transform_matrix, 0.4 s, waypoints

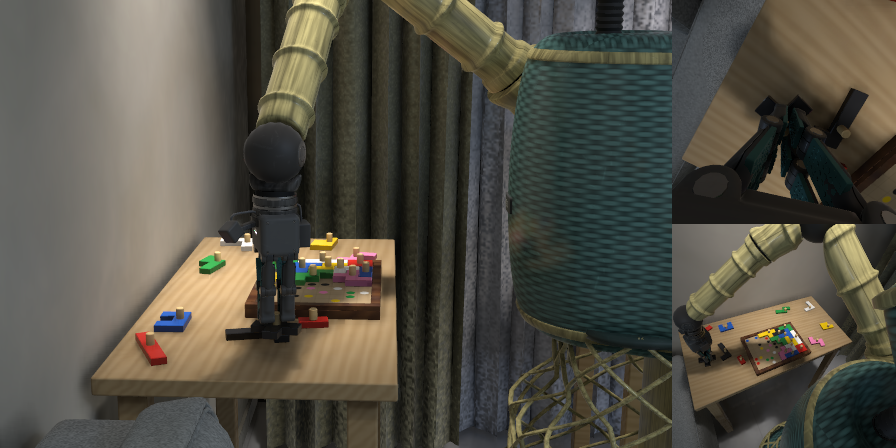R 568 273 73, 1 1 -100, 31 -95 0, 6. Camera 406 1597 502, 5 -97 -22, -100 -6 0
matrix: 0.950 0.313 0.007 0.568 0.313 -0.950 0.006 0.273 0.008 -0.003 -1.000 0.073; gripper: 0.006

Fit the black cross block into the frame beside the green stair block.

matrix: 0.936 0.353 -0.002 0.547 0.353 -0.936 0.003 0.135 0.000 -0.004 -1.000 0.094; gripper: 0.000
